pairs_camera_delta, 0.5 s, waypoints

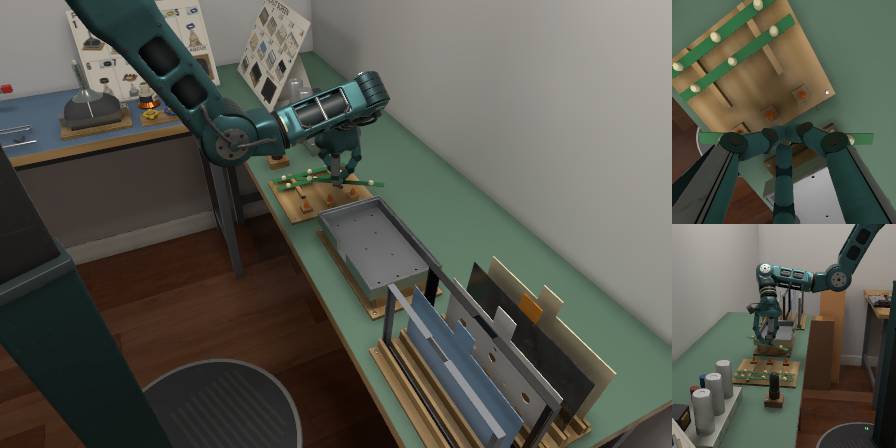R 7 -110 999, 3 67 75, 79 44 -42, 5, tips 0 -6 152, 7 4 152, -16 9 152. Base. Camera 643, -1 -77 -64

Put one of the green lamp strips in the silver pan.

position x=+70 y=+54 z=-84 rotation rx=+0.1 ry=+26.5 rz=+22.4 grip=-5 thumb thumb_x=+0 thumb_y=+6 thumb_z=-3 index index_x=-7 index_y=-4 index_z=-4 middle middle_x=+7 middle_y=-4 middle_z=-3
